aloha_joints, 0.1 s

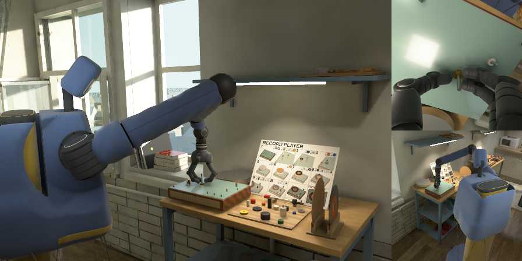R joints 114 7 -112 102 -67 19 48, 693 127 75, 0 0 -100, -71 70 0, 18, tips 0 -21 158, 15 20 160, -15 20 161. Torso joints 603. Base. Camera -71 -1486 623, 41 90 -15, 91 -42 -3
[1.989, 0.126, -1.950, 1.772, -1.174, 0.336, 0.838, 0.12, 0.000, -0.021, 0.158, 0.015, 0.020, 0.160, -0.015, 0.020, 0.161, 0.603, 0.000, 0.000, 0.000]

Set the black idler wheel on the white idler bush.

[2.033, 0.139, -1.919, 1.770, -1.209, 0.388, 0.825, 0.12, 0.000, -0.020, 0.158, 0.015, 0.020, 0.160, -0.015, 0.020, 0.161, 0.603, 0.000, 0.000, 0.000]
